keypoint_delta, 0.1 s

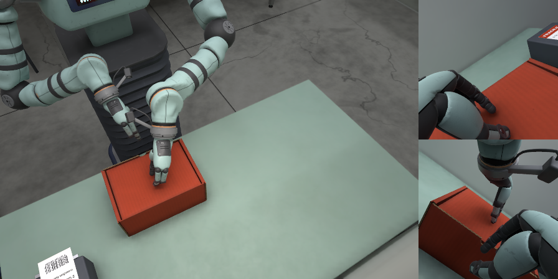R -218 669 497, 29 95 -13, 39 -24 -89, 7, tips 13 25 105, 13 53 106, 5 37 62. L -155 678 359, -33 92 -20, -33 8 94, 13, tips 14 -20 106, 13 -53 105, 6 -37 62. Base. Camera 800, -2 82 58, 100 2 0

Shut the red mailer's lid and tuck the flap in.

R500500499500501500500501500t500500500i500500500m500500500 L499505499502501496499502505t498497499i500500500m500500500 B500500500
